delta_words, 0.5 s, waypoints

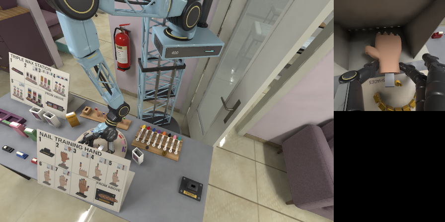R -249 812 357, -36 76 -54, -87 -7 49, 46, tips 0 -37 175, 30 95 176, 0 32 177, -30 95 176. Base. Camera 884, 12 76 64, 99 -15 0

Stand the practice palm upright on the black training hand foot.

R right 51 up 59 away 62 tipaway 0 close 15t500525492i500500500m500465487r500500500 B500500500
